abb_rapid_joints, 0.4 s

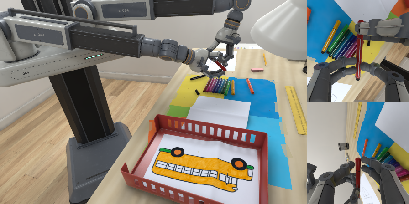R joints -56 79 246 49 -26 123, 463 582 122, 18 87 -47, -9 -46 -88, 14, tips 0 -16 145, 12 15 147, -12 15 146. L joints 55 88 214 9 -107 25, 394 605 118, -7 -36 -93, -18 -91 37, 6, tips 0 13 130, 12 -10 131, -12 -10 131. Torso joints 600. Camera 1088 67 496, -80 26 -55, 38 92 -12
T_ROB_R: MoveAbsJ [-55.7,78.5,246.2,48.9,-26.4,123.0], vmax, fine, tool0;
T_ROB_R: g_MoveTo 14.4;
T_ROB_R: Set_thumb [0.0,-16.4,145.2];
T_ROB_R: Set_index [11.5,15.1,146.7];
T_ROB_R: Set_middle [-11.5,15.2,146.5];
T_ROB_L: MoveAbsJ [55.4,87.9,213.8,9.0,-107.4,24.9], vmax, fine, tool0;
T_ROB_L: g_MoveTo 6.2;
T_ROB_L: Set_thumb [0.0,13.4,130.1];
T_ROB_L: Set_index [11.5,-10.0,130.9];
T_ROB_L: Set_middle [-11.5,-9.9,130.8];
Set_torso [600.3];

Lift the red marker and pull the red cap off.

T_ROB_R: g_MoveTo 0.0;
T_ROB_R: Set_thumb [0.0,-13.7,145.3];
T_ROB_R: Set_index [11.5,11.5,146.4];
T_ROB_R: Set_middle [-11.5,9.8,146.1];
T_ROB_L: g_MoveTo 0.0;
T_ROB_L: Set_thumb [0.0,4.4,124.1];
T_ROB_L: Set_index [11.5,-3.1,127.6];
T_ROB_L: Set_middle [-11.5,-4.1,127.7];
